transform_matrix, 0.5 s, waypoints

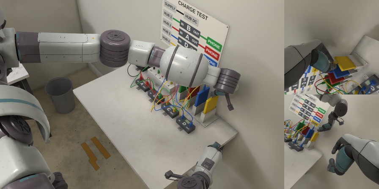R 643 -389 951, 54 20 -82, 78 26 58, 10, tips 24 37 133, 26 80 136, 8 54 93. L 867 -153 1005, -7 57 -82, -99 3 11, 0, tips 27 -45 153, 24 -73 154, 9 -54 83. Base. Camera 134 -687 1882, 36 58 -73, 85 -53 0
right matrix: -0.325 0.775 0.541 0.643 0.945 0.259 0.198 -0.389 0.014 0.576 -0.817 0.951; gripper: 0.010; thumb: 0.024 0.037 0.133; index: 0.026 0.080 0.136; middle: 0.008 0.054 0.093
left matrix: -0.083 -0.994 -0.071 0.867 -0.820 0.027 0.571 -0.153 -0.566 0.106 -0.818 1.005; gripper: 0.000; thumb: 0.027 -0.045 0.153; index: 0.024 -0.073 0.154; middle: 0.009 -0.054 0.083
base: 0.000 0.000 0.000

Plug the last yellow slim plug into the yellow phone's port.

right matrix: -0.325 0.775 0.541 0.643 0.945 0.259 0.198 -0.388 0.013 0.576 -0.817 0.951; thumb: 0.024 0.036 0.133; index: 0.026 0.080 0.135
left matrix: -0.083 -0.994 -0.071 0.862 -0.821 0.028 0.570 -0.153 -0.565 0.105 -0.818 1.003; thumb: 0.028 -0.060 0.148; index: 0.027 -0.058 0.149
